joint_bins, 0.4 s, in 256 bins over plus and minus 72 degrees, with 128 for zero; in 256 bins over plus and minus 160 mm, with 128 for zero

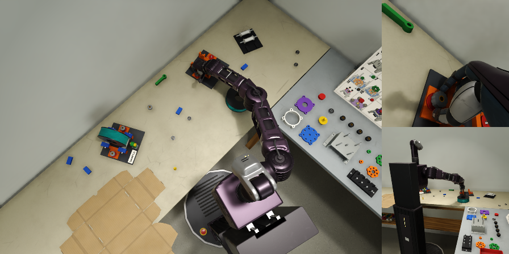R joints 70 26 -83 43 72 -39 12, 687 -190 38, 0 0 -100, 98 18 0, 17, tips 10 19 104, 16 59 106, 6 38 58, -8 34 53, -18 33 47. Torso joints 691. Base. Camera 93 168 1305, 26 -13 -96, -48 -87 -1

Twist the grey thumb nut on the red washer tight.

128 128 128 128 128 128 128 0 129 140 127 128 116 126 128 128 128 128 128 128 128 128 128 128 128 128 128
